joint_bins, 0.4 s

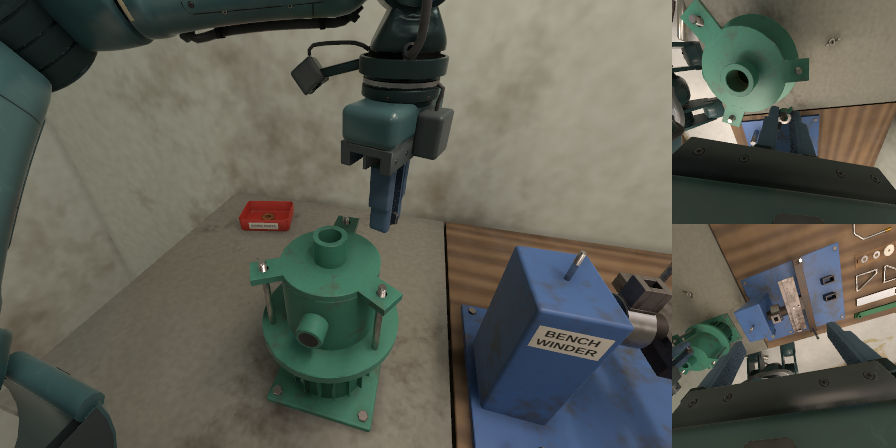R joints 152 29 -123 76 -41 107 -142, 423 -201 381, 0 0 -100, 0 -100 0, 110. L joints 129 28 -98 101 -56 94 -31, 383 79 247, 1 0 -100, 97 -23 1, 16. Torso joints 292. Base. Head 21 34. Camera 112 32 418, 77 30 -57, 36 -93 0

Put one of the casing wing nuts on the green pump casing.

128 128 128 128 128 128 128 255 135 128 154 161 145 129 89 0 128 128 128 128 128 128
